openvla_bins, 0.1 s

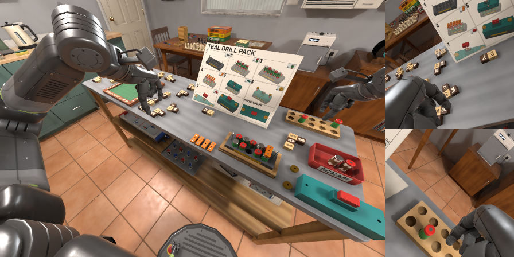R 493 -57 481, 3 69 72, 40 -67 62, 19, tips 15 23 125, 15 71 125, 6 43 74, -10 40 66, -21 39 59. L -124 -81 418, 5 68 73, -31 70 -64, 39, tips 15 -9 124, 15 -84 125, 6 -43 74, -10 -40 66, -21 -39 60. Base. Head 18 40. Camera 415, -4 -68 -73

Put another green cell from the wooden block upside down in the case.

128 122 138 127 127 127 49 128 128 128 128 128 128 128 128 128 128 128 128 128 128 128 128 128 128 128 128 128 104 128 128 128 128 128 128 128 128 128 128 128 128 128 128 128 128 128 128 128 128
